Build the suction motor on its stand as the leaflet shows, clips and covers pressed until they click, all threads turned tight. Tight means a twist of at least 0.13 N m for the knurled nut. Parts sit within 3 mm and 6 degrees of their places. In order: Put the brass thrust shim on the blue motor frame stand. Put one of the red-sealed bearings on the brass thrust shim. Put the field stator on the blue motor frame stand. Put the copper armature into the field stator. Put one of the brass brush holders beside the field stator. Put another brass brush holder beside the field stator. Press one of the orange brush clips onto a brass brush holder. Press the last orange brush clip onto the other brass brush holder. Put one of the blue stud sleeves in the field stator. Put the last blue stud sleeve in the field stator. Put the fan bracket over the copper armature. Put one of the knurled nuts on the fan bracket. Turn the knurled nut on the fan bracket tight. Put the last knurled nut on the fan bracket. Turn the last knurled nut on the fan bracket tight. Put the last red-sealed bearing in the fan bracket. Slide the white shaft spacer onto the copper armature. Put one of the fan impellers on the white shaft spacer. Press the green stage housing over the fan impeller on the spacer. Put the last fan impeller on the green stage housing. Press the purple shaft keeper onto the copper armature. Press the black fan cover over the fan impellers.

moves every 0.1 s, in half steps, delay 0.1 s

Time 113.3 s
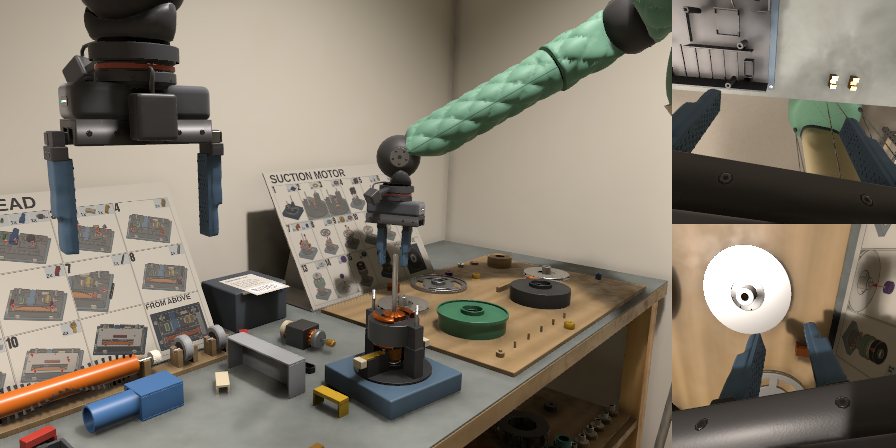C511 R530577542497600494413500549037e640456530 L459529373500600500579500562110e435443252

R514520554501540502500e488524495
R507524525501518502500
R506516507500506500500
hold
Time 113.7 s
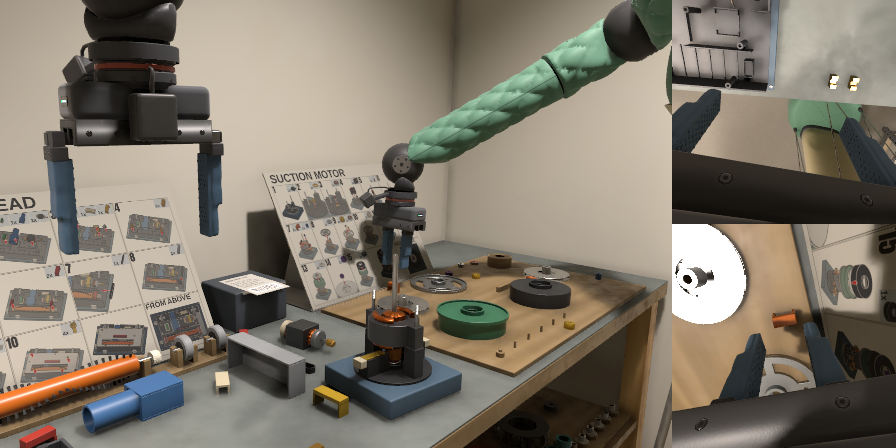C511 R532582553495600495432500573037e641460529 L459529373500600500579500562110e435443252

hold
hold
R502512499
R501526498
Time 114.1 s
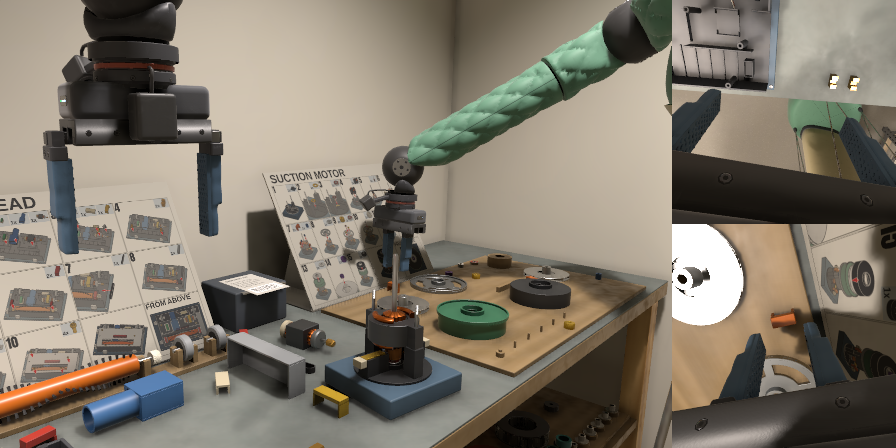C511 R533583554495600495433500574037e641460529 L459529373500600500579500562110e435442252

R501538498500498500500
R501540498
R503536497
R502522499
